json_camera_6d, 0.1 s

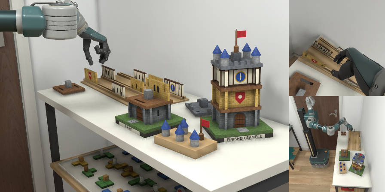R -182 -135 1637, 5 95 29, 86 -19 48, 27, tips 15 25 125, 24 68 126, 7 68 126, -10 40 66, -22 39 59. Base. Camera 438, -4 -96 -28
{"arm": {"position": [-0.182, -0.135, 1.637], "rotation": [-0.512, -0.229, 0.828, 0.857, -0.190, 0.478], "gripper": 0.027, "thumb": [0.015, 0.025, 0.125], "index": [0.024, 0.068, 0.126], "middle": [0.007, 0.068, 0.126], "ring": [-0.010, 0.040, 0.066], "little": [-0.022, 0.039, 0.059]}, "base": [0.000, 0.000, 0.000]}

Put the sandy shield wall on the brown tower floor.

{"arm": {"position": [-0.205, -0.139, 1.681], "rotation": [-0.512, -0.225, 0.829, 0.858, -0.182, 0.481], "gripper": 0.027, "thumb": [0.015, 0.026, 0.125], "index": [0.024, 0.068, 0.126], "middle": [0.007, 0.068, 0.125], "ring": [-0.010, 0.040, 0.066], "little": [-0.022, 0.039, 0.059]}, "base": [0.000, 0.000, 0.000]}
